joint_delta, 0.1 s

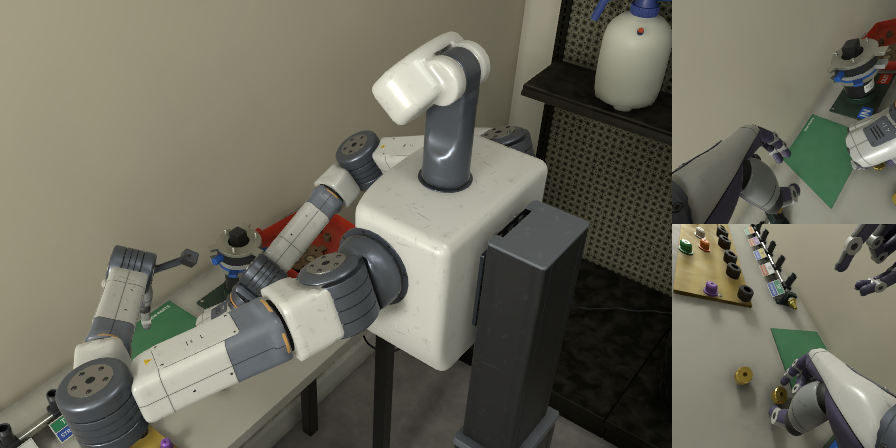R joints 68 4 -109 88 32 -48 65, 453 151 18, 0 0 -100, 70 72 0, 19, tips 15 23 125, 15 71 125, 6 43 75, -10 40 66, -21 39 60. L joints 67 69 -80 116 60 -50 30, 522 260 181, 0 0 -100, -91 41 0, 38, tips 15 -20 124, 24 -73 125, 6 -73 125, -10 -40 66, -22 -39 59. Torso joints 766. Base. Camera -473 859 1227, 52 -60 -61, -76 -65 -1

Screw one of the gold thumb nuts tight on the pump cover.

R497499500497497501500501t500500499i500500500m500500500r500501500l500500500 L500500500500500500500499t500500500i500499500m500499500r500500500l500500500
